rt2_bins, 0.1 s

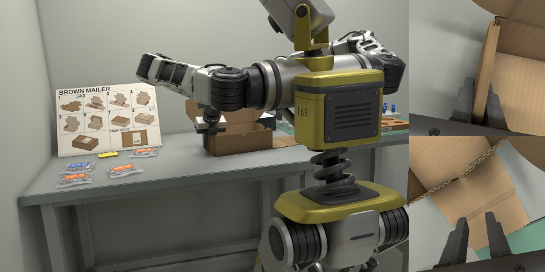R 515 -135 107, 2 8 -100, 95 -31 -1, 24. L 528 164 28, 44 5 -90, 1 -100 -6, 11. Base. Camera -792 494 386, 95 -23 -23, -25 -97 -7

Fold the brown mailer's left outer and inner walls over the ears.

0 128 120 124 126 129 107 206 128 128 128 128 128 128 238 128 128 128
